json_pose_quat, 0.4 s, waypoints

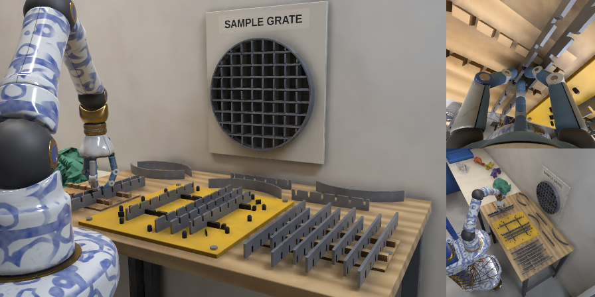R 480 296 35, 0 0 -100, 1 -100 0, 15, tips 0 -16 146, 13 8 147, -14 8 147. Base. Camera -335 -613 354, 84 52 -18, 53 -85 -2
{"arm": {"position": [0.480, 0.296, 0.035], "rotation": [0.001, 1.000, 0.007, 0.001], "gripper": 0.015, "thumb": [0.000, -0.016, 0.146], "index": [0.013, 0.008, 0.147], "middle": [-0.014, 0.008, 0.147]}, "base": [0.000, 0.000, 0.000]}

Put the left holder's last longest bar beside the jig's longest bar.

{"arm": {"position": [0.480, 0.296, 0.029], "rotation": [0.000, 1.000, 0.007, 0.002], "gripper": 0.005, "thumb": [0.000, -0.015, 0.146], "index": [0.006, 0.003, 0.147], "middle": [-0.007, 0.004, 0.147]}, "base": [0.000, 0.000, -0.001]}
